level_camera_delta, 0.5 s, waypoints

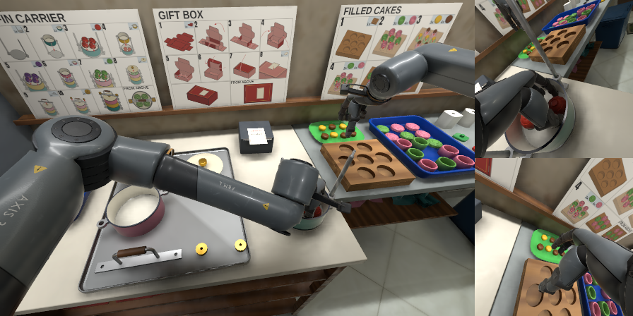R 345 362 538, 0 100 0, 24 0 97, 76, tips 17 0 124, 28 93 125, 6 93 124, -13 40 67. L 204 479 306, 15 98 -12, -49 -2 -87, 23, tips 17 -19 123, 26 -73 125, 6 -44 68, -13 -41 61. Base. Head -7 43. Camera 512, 0 69 73, 100 0 0

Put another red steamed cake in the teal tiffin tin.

R500500500500500500499t499501500i500500500m500500500r500500501 L500500500500500500507t500504500i500496500m500500500r500500500
